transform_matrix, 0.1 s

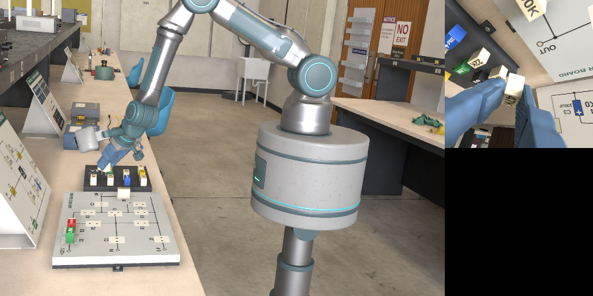R 647 -89 124, 47 -44 -76, 68 73 0, 19. Base. Camera 498 1468 597, -14 -96 -24, -99 12 9
matrix: -0.558 0.684 0.471 0.647 0.522 0.730 -0.441 -0.089 -0.645 0.000 -0.764 0.124; gripper: 0.019
base: 0.000 0.000 0.000

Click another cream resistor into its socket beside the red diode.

matrix: -0.659 0.517 0.547 0.644 0.399 0.856 -0.329 -0.019 -0.638 0.001 -0.770 0.123; gripper: 0.000
